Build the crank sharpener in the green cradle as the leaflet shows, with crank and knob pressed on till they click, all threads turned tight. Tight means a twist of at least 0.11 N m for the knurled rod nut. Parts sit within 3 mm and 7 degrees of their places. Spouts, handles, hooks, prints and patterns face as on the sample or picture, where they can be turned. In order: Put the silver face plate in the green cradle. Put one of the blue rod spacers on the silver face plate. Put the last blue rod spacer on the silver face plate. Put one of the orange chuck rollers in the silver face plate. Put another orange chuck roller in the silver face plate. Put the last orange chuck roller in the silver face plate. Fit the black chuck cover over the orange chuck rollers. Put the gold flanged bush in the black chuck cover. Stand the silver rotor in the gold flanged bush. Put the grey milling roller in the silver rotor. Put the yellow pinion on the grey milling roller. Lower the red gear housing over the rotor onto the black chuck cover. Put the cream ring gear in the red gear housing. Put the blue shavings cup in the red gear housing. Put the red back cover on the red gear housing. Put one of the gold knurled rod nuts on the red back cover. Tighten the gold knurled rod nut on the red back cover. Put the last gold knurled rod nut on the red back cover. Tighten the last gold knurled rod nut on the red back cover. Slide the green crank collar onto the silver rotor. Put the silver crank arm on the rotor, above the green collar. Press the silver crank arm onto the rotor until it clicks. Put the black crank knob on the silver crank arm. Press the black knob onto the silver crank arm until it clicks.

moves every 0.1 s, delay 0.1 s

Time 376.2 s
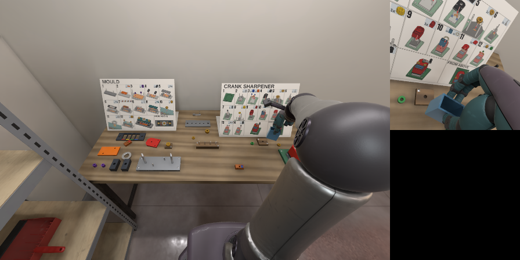C545 R596618368499600498545502589022t515527624i524564625m507565625r490543556l478542551e542532274 E500545

R555486458500479500500
R551491452500479500500
R544500449501479500500
R537510450501480500500
R527518459500483500500
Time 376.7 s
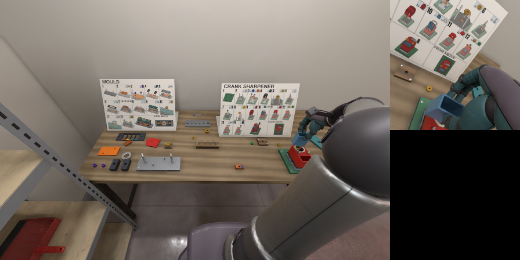C545 R617613352499600498518502598022t515527624i524564625m507565625r490543556l478542551e551533273 E500545

R517523472500488500500
R508521485500492500500
hold
hold
hold
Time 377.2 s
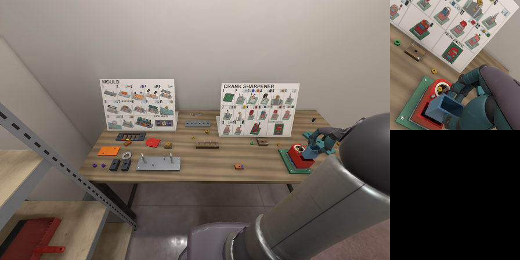C545 R624620342499600498502502600022t515527624i524564625m507565625r490543556l478542551e557535273 E500545

hold
hold
hold
hold
R499500500
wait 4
R499500499500502500500
R498502499499503500500t502511497
R498504499
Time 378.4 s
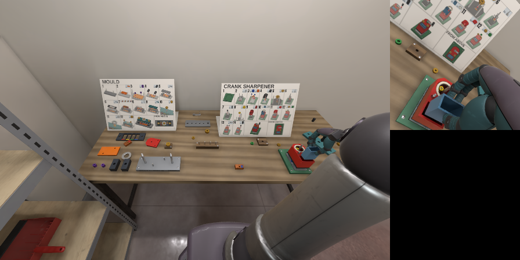C545 R624621342499600498502502600022t515527624i524564625m507565625r490543556l478542551e558535274 E500545

R499505499500502500500
R500506499
R500506499
R500506499
R500505500
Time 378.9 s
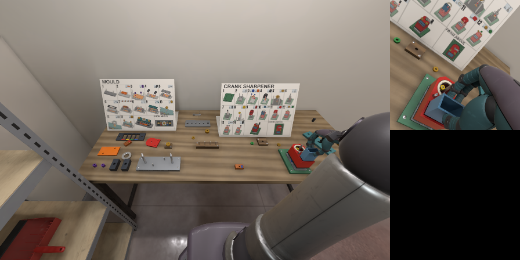C545 R624623342499600498504502600023t516527624i524564625m507564625r490543556l478542551e557535274 E500545

R500504500
hold
hold
hold
R499499499
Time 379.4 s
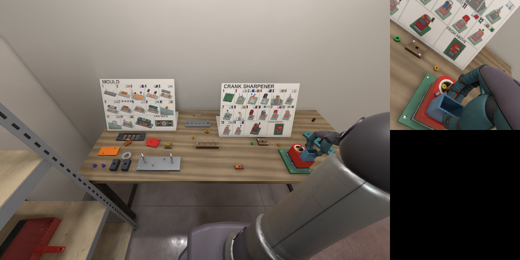C545 R624625342499600498504502600023t516527624i524564625m507564625r490543556l478542551e558535274 E500545

hold
R499500499
R500507499
R500515499
R500522499
R499523498
R499520498
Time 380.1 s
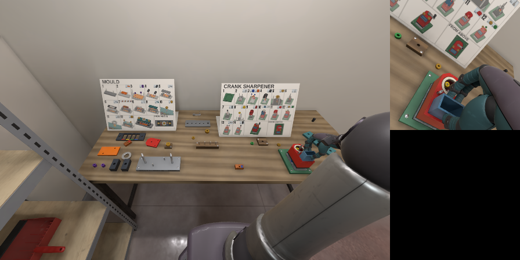C545 R624629342499600498504502600023t516527624i524564625m507564625r490543556l478542551e559535275 E500545

R499515499
hold
R500504499
hold
hold
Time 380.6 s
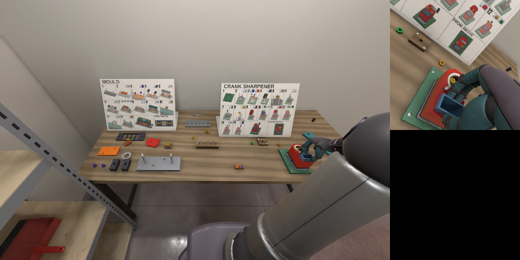C545 R624634341499600498504502600022t516526624i524563625m507564625r490543556l478542551e562536276 E500545

hold
Rt501508499i499496499m499496499
Rt500503500i500499500m500499500
Rt500499500i500501500m500501500
Rt500497500i500503500m500504500
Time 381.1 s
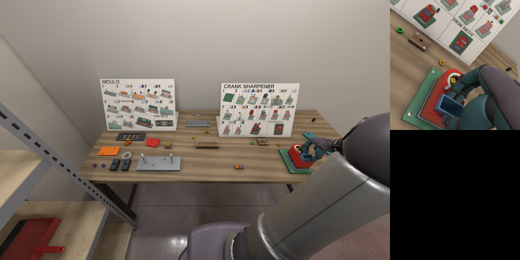C545 R624634341499600498504502600024t515525625i524564625m506564625r490543556l478542551e562536276 E500545

Rt500496500i500505500m500506500
Rt500496500i500509500m500507500r500498504l500498504
Rt500499500i500509500m500506500r500499504l500499503
Ri500508500m500505500r500498507l501498506
Rl500500503
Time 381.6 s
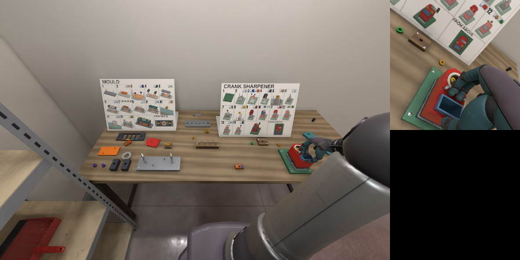C545 R624634341499600498504502600036t515521625i524572625m506572625r490541560l478541554e562536276 E500545

Rr500500503l500500503
Rm500501501r500500502l500500502
Ri500500501m500500501r500500502
R499498500i499499501
R499491500i500497500m500500501r500500501l501500501
R500483499r500500501
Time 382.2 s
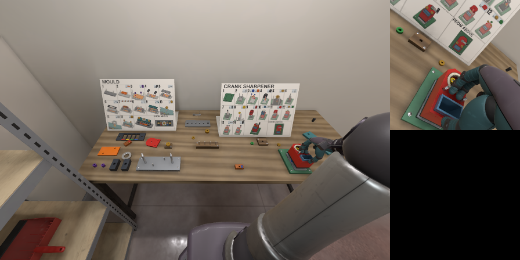C545 R623634341499600498504502600037t515522625i523575626m506573626r490540565l478540558e562536276 E500545

R500477499i500498500m500498500l500499501
R500477499i500499500l500499501
R499483500
hold
hold
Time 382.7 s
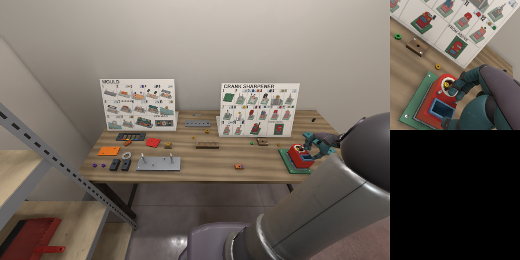C545 R624627341499600498504502600035t515522625i524572626m506572626r490540566l479539560e559535274 E500545

hold
R500499499
hold
R498499500t500495500i500505500m500505500
R490496505500501500500t500483500i500517500m500517500
R479492512500502500500t500482500i500517500m500518500
R463490521m500512499
